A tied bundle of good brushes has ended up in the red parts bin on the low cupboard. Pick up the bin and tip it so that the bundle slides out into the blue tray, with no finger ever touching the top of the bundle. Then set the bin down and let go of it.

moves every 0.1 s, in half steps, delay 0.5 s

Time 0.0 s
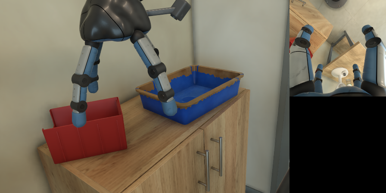C523 R488536341500600500432500426150t500414647i586500647m500586647r414500647e570489379

hold
R495502511500488500500t500506500i494500500m500494500r506500500
R486506525500472500500t500512500i489500500m500489500r511500500
R476512542498452499500t500511500i489500500m500489500r511500500
R469516554498436499500t500509499i490500499m500490499r510500499
R463518562498426499500t500506500i489500500m500489500r511500500
R461520566498420499500t500505500i489500500m500489500r511500500
R460520567498420499500t500505500i488500500m500488500r512500500
R463522567498418499500t500507500i489500500m500489500r511500500
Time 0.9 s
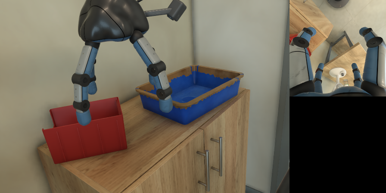C523 R487537343500600500440500420138t500423647i577500647m500577647r423500647e569489380

R461522566498420499500t500508500i489500500m500489500r511500500
R463524567499418497500t500508500i488500500m500488500r512500500
R461524566499420497500t500508500i488500500m500488500r512500500e460548525
R463524567501418498500t500509500i495500500m500495500r505500500
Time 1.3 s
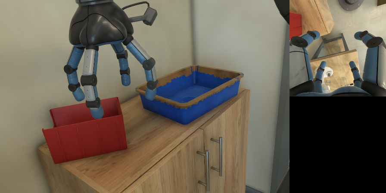C523 R480540354501600499481499402116t500432647i564500647m500564647r436500647e564495387

R462526564501420498500t500509500i495500500m500495500r505500500
R462526564501418498500t500511500
R463528562501418498500t500503500i492500499m500492499r508500499
R464528563501418498500t500511498i480500495m500480495r519500495
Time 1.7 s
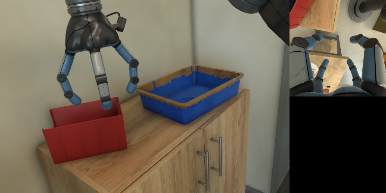C523 R474544366503600498530497405093t500441647i550500647m500550647r450500647e558502392

R464530563501420498500t500501500i499500500m500499500r501500500
R463530562501420498500t500502500i506500501m500506501r494500501
R464532563501418498500
R465534561503418499500
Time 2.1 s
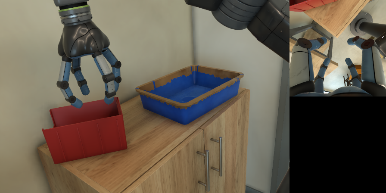C523 R467548377505600500572497431075t500453647i544500647m500544647r456500647e551510395

R466536559503418499500
R464538558503418499500
R467538557503418499500
R468540556503418499500
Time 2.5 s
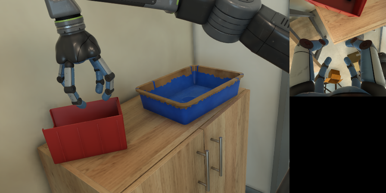C523 R461553388506600502596495473068t500456646i540500646m500540646r460500646e545517395

R469542554504420502500
R469544552504422502500
R474542547504428502500
R478538538502438501500
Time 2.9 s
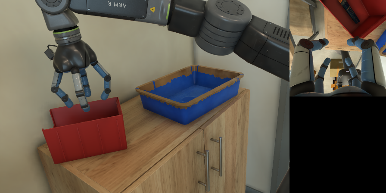C523 R454560399504600506597494522070t500457646i543500646m500543646r457500646e540523393

R486526526502456501500
R491514514
hold
R498500499500498500500
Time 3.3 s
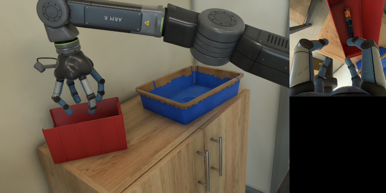C523 R449567409501600509576494565070t500457646i543500646m500543646r457500646e537529392

R500500500
hold
hold
R501514494t500506500i494500500m500494500r506500500
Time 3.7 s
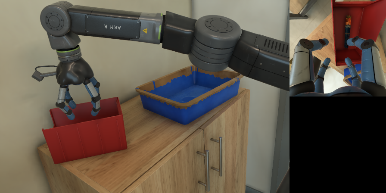C523 R447572413498600509558493582070t500457646i543500646m500543646r457500646e535532393

R502536486t500511500i489500500m500489500r511500500
R503564484500498500500t500507499i490500498m500490498r510500498
R503588488t500501500i499500500m500499500r501500500
R503600488t500502500i498500500m500498500r502500500
R505602485t500509498i489500497m500489497r511500497
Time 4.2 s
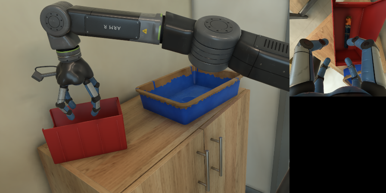C523 R447572413498600509557493582070t500457646i543500646m500543646r457500646e535532392

R505586480t500501500i499500500m500499500r501500500
R505568480t500504499i495500499m500495499r505500499
R503542484t500497501i504500502m500504502r496500502
Rm499503502
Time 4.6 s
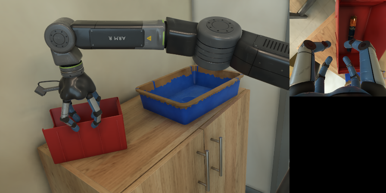C523 R447583411498600510556493582054t500464646i535500646m500535646r465500646e538533399

R502508496t500498501i503500502
Ri502499501m499502501
hold
Rt500501500i498500499m500498499
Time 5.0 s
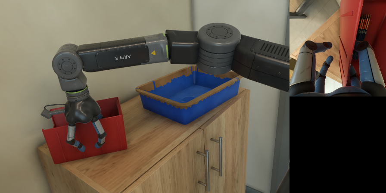C523 R448598408498600510556493582044t500470645i530500645m500530645r470500645e540538404

Rt500508502i494500499m500494499
Rt500514499
Rt500522491i492500500m500494500
Rt500526485i492500500m500493500
Rt500523484i492500499m500492499
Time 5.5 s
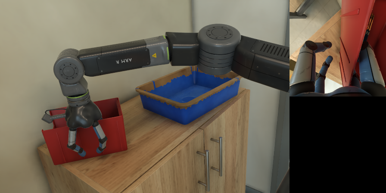C523 R448600407498600509556493582050t500468646i533500647m500533647r468500646e540539405

Rt500518487i494499499m500493499
Rt500515488i498499499m500497499
Rt500514489i502499499m500501499
Rt500515483i506497499m499503498
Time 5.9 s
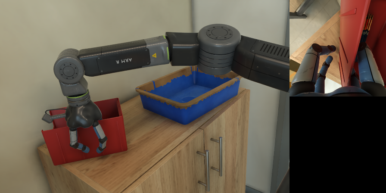C523 R448600407498600509556493582025t500487642i528500647m500528647r468500646e540539405

Rt500515478i506493498m495503498
Rt500513483i506490499m491500498
Rt500510487i501490499m490495498
Ri495490499m490490498
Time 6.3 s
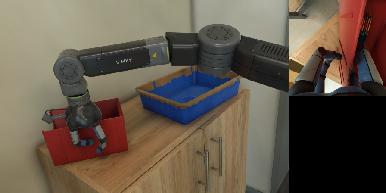C523 R448600407498600509556493582004t500506630i525502647m502526647r468500646e540539405

hold
hold
R501482498i493499500m495493500
R503464497501502498500i492498500m490491500
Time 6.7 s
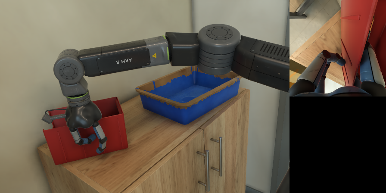C523 R448600407498600509556493582001t500516620i534501646m505534646r468500646e540539405

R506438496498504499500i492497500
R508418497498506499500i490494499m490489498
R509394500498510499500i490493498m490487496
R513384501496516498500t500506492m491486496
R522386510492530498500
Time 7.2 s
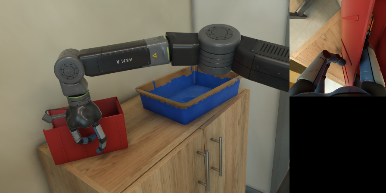C523 R448599407498600509556494582001t500517620i534501647m505534647r468500646e541539405

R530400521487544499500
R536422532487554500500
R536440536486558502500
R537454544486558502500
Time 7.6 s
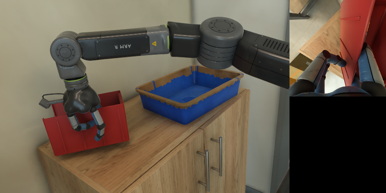C523 R449587406499600507559495580000t500519617i533502649m503534649r468500646e541534403

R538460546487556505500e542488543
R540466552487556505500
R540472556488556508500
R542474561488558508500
